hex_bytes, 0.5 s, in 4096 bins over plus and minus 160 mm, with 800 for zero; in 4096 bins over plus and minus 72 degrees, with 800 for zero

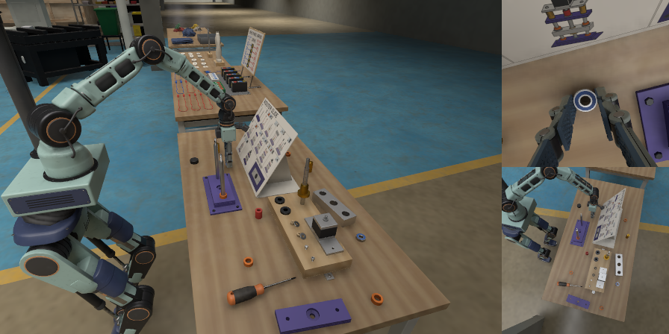R -100 668 1121, 0 100 0, 25 0 -97, 30. Base. Camera 699, 0 53 85, 100 0 0

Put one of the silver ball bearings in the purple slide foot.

8AFB3F51F800800800DE9800800800
